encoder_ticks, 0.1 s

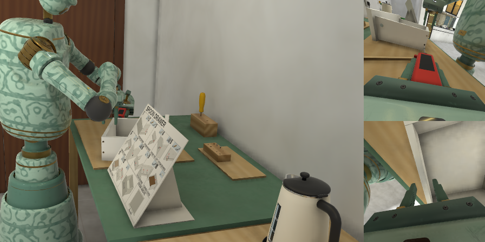R joints 60 31 -71 130 117 -139 -119, 326 -102 132, 2 0 -100, 99 -14 2, 41. L joints 40 57 -71 75 -48 91 -152, 372 229 60, -14 -98 -12, -99 14 1, 42. Torso joints 341. Base. Camera 373 -1790 644, 15 95 -28, 99 -13 7
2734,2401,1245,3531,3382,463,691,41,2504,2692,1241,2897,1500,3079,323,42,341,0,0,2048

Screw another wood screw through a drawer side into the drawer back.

2682,2392,1250,3514,3316,466,659,41,2504,2692,1241,2898,1500,3080,323,32,341,0,0,2048
